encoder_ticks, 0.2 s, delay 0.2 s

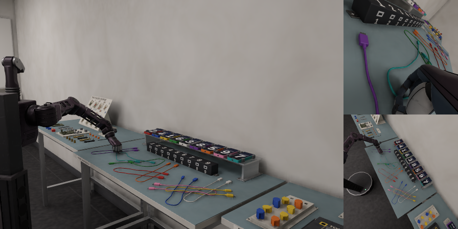R joints 95 -11 134 70 -162 -49 101, 506 -358 0, 0 0 -100, -47 -88 0, 0, tips 15 32 91, 16 42 92, 6 38 53, -8 36 47, -18 35 43. Torso joints 650. Base. Camera -1200 -1014 569, 97 17 -17, 17 -98 1
3131,1921,3573,2843,207,1489,3198,0,15,32,91,16,42,92,6,38,53,-8,36,47,-18,35,43,650,0,0,2048

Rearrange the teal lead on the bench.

3131,1921,3573,2843,207,1489,3198,15,14,15,91,14,64,92,6,37,59,-8,34,54,-18,33,47,650,0,0,2048
